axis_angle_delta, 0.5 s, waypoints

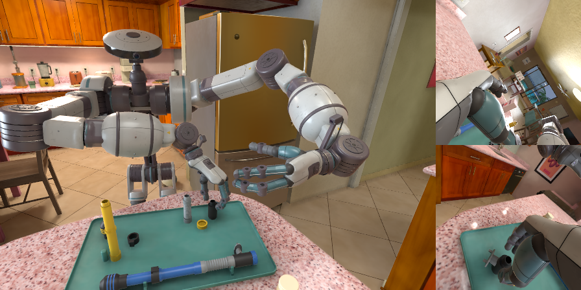R 511 282 85, 0 0 -100, 73 68 0, 44, tips 22 24 154, 30 88 155, 6 90 154. L 726 331 342, -50 -87 -3, -86 49 12, 119, tips 21 14 152, 30 -130 154, 6 -130 154. Camera 1204 165 585, -91 17 -38, 17 98 2

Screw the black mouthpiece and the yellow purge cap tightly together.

right position: 0.0 0.0 -2.3; rotation: 0.97 -0.25 -0.05 0.8; gripper: 2.6; thumb: 0.0 0.9 0.0; index: 0.0 -1.2 0.0; middle: 0.0 -1.0 0.0
left position: 0.0 0.0 0.0; thumb: 0.0 0.0 0.0; index: 0.0 0.0 0.0; middle: 0.0 0.0 0.0
